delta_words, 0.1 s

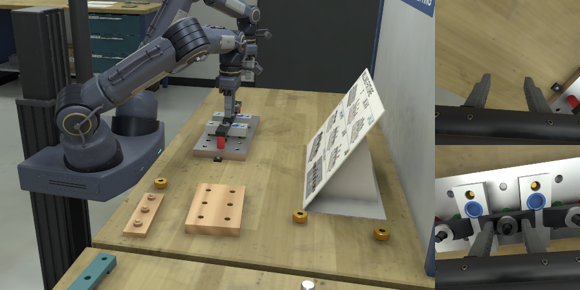R 46 467 1434, 0 100 0, -25 0 -97, 41. L 114 427 1777, 0 100 0, 27 0 -96, 49. Base. Camera 559, 1 38 93, 100 -1 0

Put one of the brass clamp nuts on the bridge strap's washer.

R up 8 near 3 L right 0
